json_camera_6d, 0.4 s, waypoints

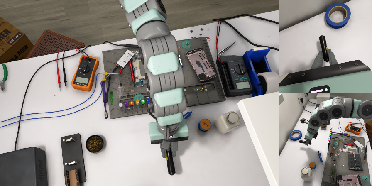R 97 196 789, 10 69 72, -99 12 2, 21. Base. Camera 864, 0 -38 -93
{"arm": {"position": [0.097, 0.196, 0.789], "rotation": [0.077, 0.711, -0.699, -0.992, 0.124, 0.017], "gripper": 0.021}, "base": [0.000, 0.000, 0.000]}

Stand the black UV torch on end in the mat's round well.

{"arm": {"position": [0.072, 0.182, 0.774], "rotation": [-0.296, 0.729, -0.618, -0.913, -0.026, 0.407], "gripper": 0.000}, "base": [0.000, 0.000, 0.000]}
